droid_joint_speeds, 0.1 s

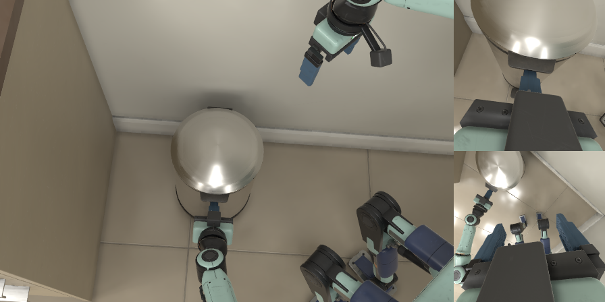R joints -35 33 -14 66 -16 78 24, 427 -47 811, 0 0 -100, 0 -100 0, 94. L joints 55 93 55 69 -21 14 -99, 441 194 333, 56 -56 -62, -71 -71 0, 0. Torso joints 111. Camera 228 438 1561, 23 -28 -93, -67 -74 6

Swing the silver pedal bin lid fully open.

[0.00, 0.00, 0.00, 0.01, 0.00, 0.00, 0.00, 0.00, 0.12, -0.28, 0.01, 0.43, 0.05, -0.12, 0.12, 1.00, 0.000]
